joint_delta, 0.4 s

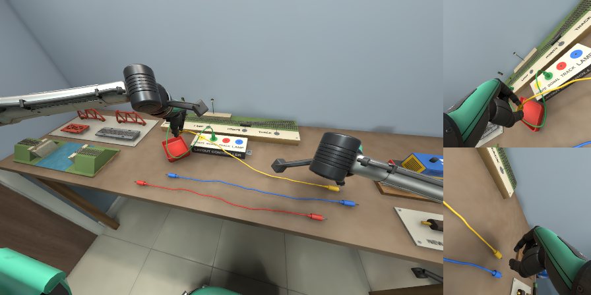R joints 82 46 -78 125 27 -115 59, 491 -205 68, -1 -55 -83, 99 -10 6, 8, tips 15 30 124, 16 63 125, 6 44 75, -10 40 66, -21 39 59. L joints 126 69 -108 126 56 -79 62, 522 269 133, 6 23 -97, -99 -8 -8, 2, tips 12 -34 125, 16 -57 126, 7 -45 65, -10 -43 57, -22 -41 52. Torso joints 170. Base. Head 15 31. Camera 184 23 417, 70 22 -68, 25 -97 -6

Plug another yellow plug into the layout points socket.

R626450306459534503605502t500499500i500501500m500500500r500500500l499500500 L500500500500500500501498t502492498i501508498m500500499r500500500l500500500 B500500500
